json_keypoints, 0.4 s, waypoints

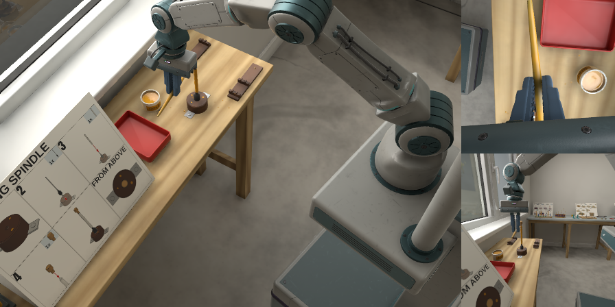R 611 219 176, -4 14 -99, 94 33 0, 9. Base. Camera -137 807 1276, 38 -41 -83, -74 -68 -1
{"arm": {"points": [616.5, 202.6, 294.3, 597.7, 214.3, 175.5, 624.8, 223.8, 175.6]}, "base": [0.0, 0.0, 0.000]}

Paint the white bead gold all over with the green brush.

{"arm": {"points": [613.3, 201.7, 293.9, 598.6, 214.8, 175.1, 617.4, 221.4, 175.2]}}
